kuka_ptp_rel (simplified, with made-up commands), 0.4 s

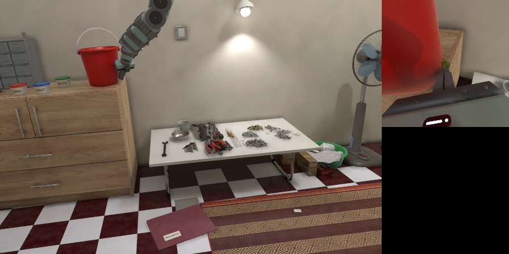R joints 9 4 -25 19 -24 -17 144, 705 293 759, 61 36 -71, 52 -86 0, 2. Torso joints 290. Base. Camera -1153 4 1065, 94 -7 -34, -9 -99 -6

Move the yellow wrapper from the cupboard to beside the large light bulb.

PTP_REL {A1 -0.72, A2 0.74, A3 -0.61, A4 -1.53, A5 -4.46, A6 1.18, A7 6.03}
GRIP(0.5)
